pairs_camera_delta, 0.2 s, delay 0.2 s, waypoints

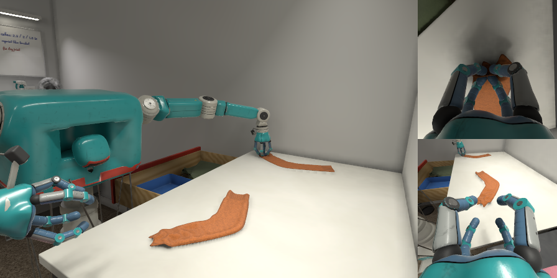R -231 124 465, 70 14 70, 33 80 -49, 50, tips 0 -32 123, 31 0 123, 0 31 123, -31 0 124. L 287 83 1379, 8 96 25, 35 -26 90, 11, tips 0 14 120, 10 0 119, 0 -10 119, -10 0 119. Base. Camera 1177, 2 -98 -21

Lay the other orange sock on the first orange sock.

R: position x=+1 y=+0 z=+0 rotation rx=+0.2 ry=+0.8 rz=+0.2 grip=-1 thumb thumb_x=+0 thumb_y=+0 thumb_z=+0 index index_x=-1 index_y=+0 index_z=+0 middle middle_x=+0 middle_y=+0 middle_z=+0 ring ring_x=+1 ring_y=+0 ring_z=+0 | L: position x=+0 y=+3 z=+1 rotation rx=-0.2 ry=-0.5 rz=-0.2 grip=-11 thumb thumb_x=+0 thumb_y=-10 thumb_z=-4 index index_x=-15 index_y=+0 index_z=-8 middle middle_x=+0 middle_y=+14 middle_z=-7 ring ring_x=+14 ring_y=+0 ring_z=-8 | base forward=+0 left=+0 turn_left=+0.0
